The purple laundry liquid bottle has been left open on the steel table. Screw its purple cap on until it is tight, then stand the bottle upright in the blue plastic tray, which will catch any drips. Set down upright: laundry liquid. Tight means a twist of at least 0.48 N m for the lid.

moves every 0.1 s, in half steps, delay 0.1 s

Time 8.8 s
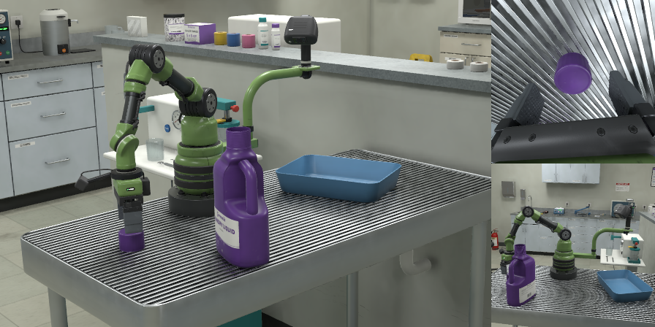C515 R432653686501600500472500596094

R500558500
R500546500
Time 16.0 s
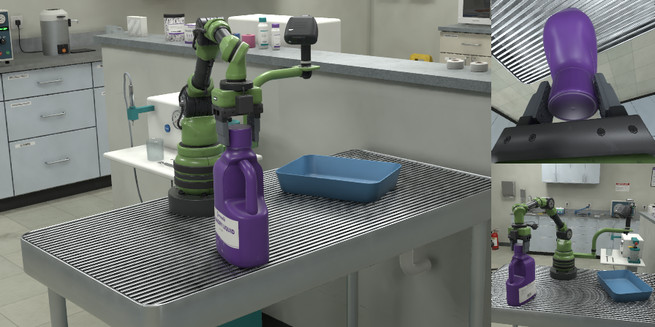C515 R494600669500600499595500532057

R500512502502632500500
R500512500502632500500
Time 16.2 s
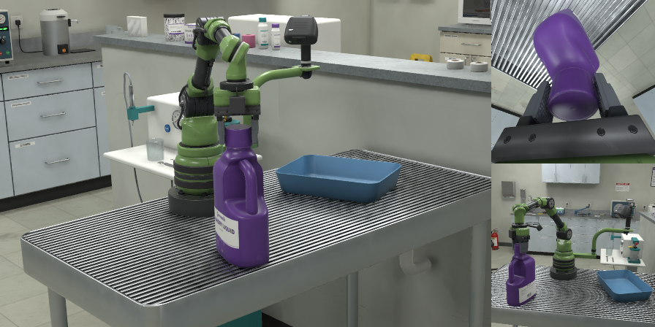C515 R494600669500600499598500482057

R500512500502632500500
R500514502500634500500
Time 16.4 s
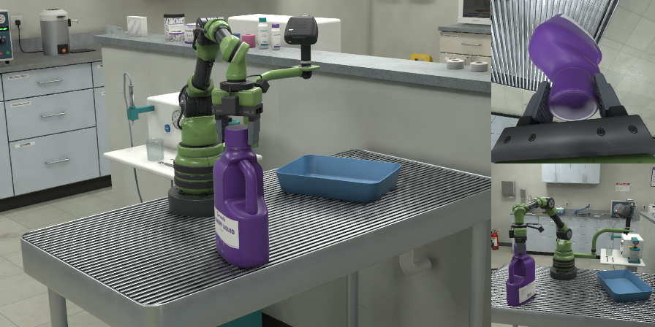C515 R494601669500600499589500454057

R500514502500634500500
R500514500500632498500
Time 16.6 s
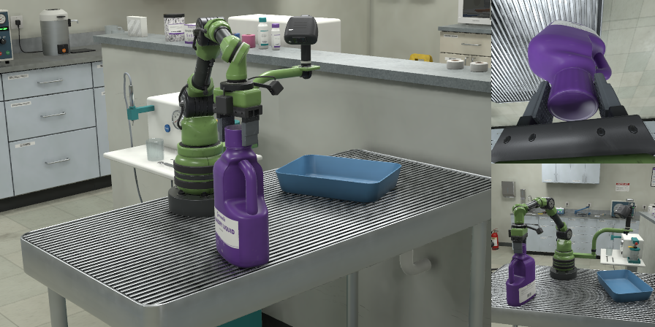C515 R494601669500600499556500417057

R500516500500632498500
R500516500500632498500
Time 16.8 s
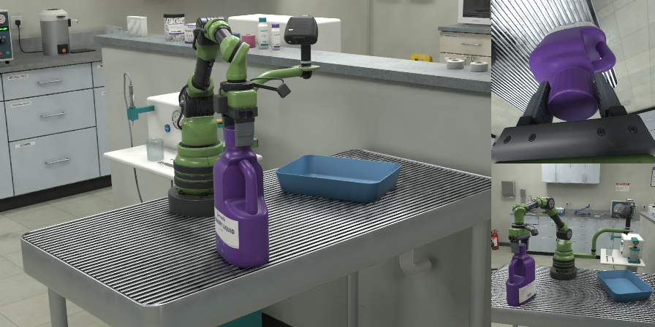C515 R494601669500600500519500402057

R500516500500630500500
R500516500500614500500
